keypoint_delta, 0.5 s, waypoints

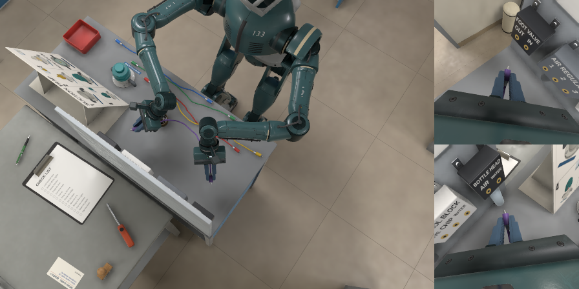R -282 1395 502, -60 78 -18, -30 -1 96, 12. L -1 1382 308, 5 78 -62, -100 1 -5, 12. Base. Camera 2431, 2 95 30, 100 -2 0

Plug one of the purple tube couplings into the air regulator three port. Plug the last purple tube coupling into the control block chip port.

R545466498548502454537502420 L511448543434502530405502508
